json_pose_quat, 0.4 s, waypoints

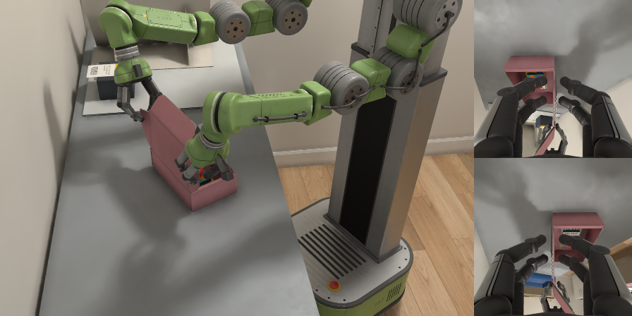R 623 -203 157, 4 44 -90, -100 2 -3, 19, tips 18 -18 146, 18 17 145, -18 16 145, -18 -16 145. L 628 69 156, 1 -44 -90, 100 -4 3, 19, tips 18 18 146, 18 -17 146, -18 -18 145, -18 18 145. Base. Camera 1112 910 987, -45 -63 -63, -82 58 0
{"right": {"position": [0.623, -0.203, 0.157], "rotation": [0.172, -0.683, 0.695, 0.145], "gripper": 0.019, "thumb": [0.018, -0.018, 0.146], "index": [0.018, 0.017, 0.145], "middle": [-0.018, 0.016, 0.145], "ring": [-0.018, -0.016, 0.145]}, "left": {"position": [0.628, 0.069, 0.156], "rotation": [0.169, 0.706, 0.671, -0.153], "gripper": 0.019, "thumb": [0.018, 0.018, 0.146], "index": [0.018, -0.017, 0.146], "middle": [-0.018, -0.018, 0.145], "ring": [-0.018, 0.018, 0.145]}, "base": [0.000, 0.000, 0.000]}

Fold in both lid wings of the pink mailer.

{"right": {"gripper": 0.009, "thumb": [0.018, -0.016, 0.146], "index": [0.018, 0.016, 0.145], "middle": [-0.018, 0.014, 0.146], "ring": [-0.018, -0.014, 0.145]}, "left": {"gripper": 0.015, "thumb": [0.018, 0.016, 0.147], "index": [0.018, -0.015, 0.146], "middle": [-0.018, -0.016, 0.146], "ring": [-0.018, 0.016, 0.146]}}
